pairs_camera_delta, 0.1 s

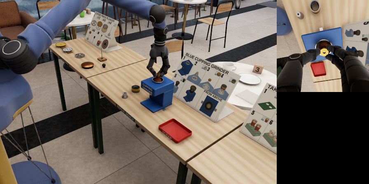R 114 -110 1448, -2 84 54, 92 -20 34, 14, tips 0 -18 176, 15 19 178, -15 18 177. Base. Camera 1683, 2 -84 -53

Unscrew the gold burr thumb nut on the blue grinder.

position x=+0 y=-1 z=+1 rotation rx=-0.1 ry=+2.1 rz=+1.4 grip=+1 thumb thumb_x=+0 thumb_y=-1 thumb_z=+0 index index_x=+0 index_y=+2 index_z=+0 middle middle_x=+0 middle_y=+1 middle_z=+0 | base forward=+0 left=+0 turn_left=+0.0
